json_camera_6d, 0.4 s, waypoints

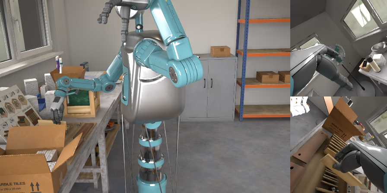R -472 137 1546, 2 96 27, -28 26 -92, 4, tips 15 36 124, 24 56 125, 7 56 125. L -89 -192 811, -30 94 -15, 44 27 85, 96, tips 15 12 123, 21 -106 124, 4 -106 125. Base. Camera 666, -3 -96 -27
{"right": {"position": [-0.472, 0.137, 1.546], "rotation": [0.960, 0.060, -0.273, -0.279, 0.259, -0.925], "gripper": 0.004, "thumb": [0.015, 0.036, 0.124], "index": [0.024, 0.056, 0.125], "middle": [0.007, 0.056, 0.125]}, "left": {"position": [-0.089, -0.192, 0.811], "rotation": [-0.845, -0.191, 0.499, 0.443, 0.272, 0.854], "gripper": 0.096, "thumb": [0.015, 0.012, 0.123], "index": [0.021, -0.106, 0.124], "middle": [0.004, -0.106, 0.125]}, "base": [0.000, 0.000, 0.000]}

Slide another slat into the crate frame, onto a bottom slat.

{"right": {"position": [-0.443, 0.028, 1.657], "rotation": [0.768, 0.185, -0.614, -0.641, 0.192, -0.743], "gripper": 0.000, "thumb": [0.016, 0.049, 0.120], "index": [0.023, 0.050, 0.123], "middle": [0.006, 0.049, 0.122]}, "left": {"position": [-0.089, -0.193, 0.811], "rotation": [-0.845, -0.191, 0.499, 0.443, 0.272, 0.854], "gripper": 0.096, "thumb": [0.015, 0.012, 0.123], "index": [0.021, -0.106, 0.124], "middle": [0.004, -0.106, 0.125]}, "base": [0.000, 0.000, 0.000]}
